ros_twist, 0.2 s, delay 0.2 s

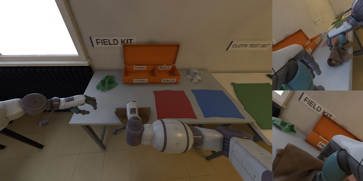R 586 30 858, 50 0 -87, 87 1 50, 6, tips 22 45 153, 30 72 154, 5 72 154. L 548 288 924, 19 -29 -94, -53 77 -34, 30, tips 22 -33 153, 30 -84 154, 6 -84 155. Base. Head 0 45. Camera 197 0 1446, 71 0 -71, 0 -100 0

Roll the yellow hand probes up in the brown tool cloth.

right_twist: {linear: {x: -0.002, y: 0.000, z: -0.011}, angular: {x: 0.00, y: 0.00, z: 0.00}}
right_gripper: {position: 0.001}
right_thumb: {thumb_x: 0.000, thumb_y: 0.000, thumb_z: 0.000}
right_index: {index_x: 0.000, index_y: 0.000, index_z: 0.000}
right_middle: {middle_x: 0.000, middle_y: 0.000, middle_z: 0.000}
left_twist: {linear: {x: 0.000, y: 0.000, z: 0.000}, angular: {x: 0.00, y: 0.00, z: 0.00}}
left_gripper: {position: 0.030}
left_thumb: {thumb_x: 0.000, thumb_y: 0.000, thumb_z: 0.000}
left_index: {index_x: 0.000, index_y: 0.000, index_z: 0.000}
left_middle: {middle_x: 0.000, middle_y: 0.000, middle_z: 0.000}
cmd_vel: {linear: {x: 0.000, y: 0.000}, angular: {z: 0.00}}
head: {pan: 0.00, tilt: 0.00}
